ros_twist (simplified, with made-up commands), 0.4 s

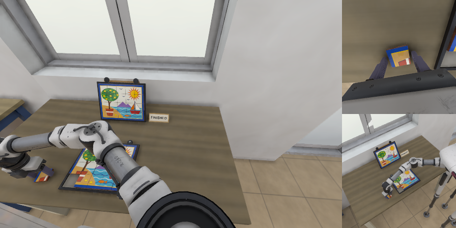R 314 652 20, 0 1 -100, 36 -93 -1, 66. Base. Camera 248 21 639, 68 18 -71, 26 -97 0

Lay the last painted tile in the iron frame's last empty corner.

twist: {linear: {x: -0.001, y: 0.000, z: 0.000}, angular: {x: 0.00, y: 0.00, z: 0.02}}
gripper: {position: 0.045}
cmd_vel: {linear: {x: 0.000, y: 0.000}, angular: {z: 0.000}}
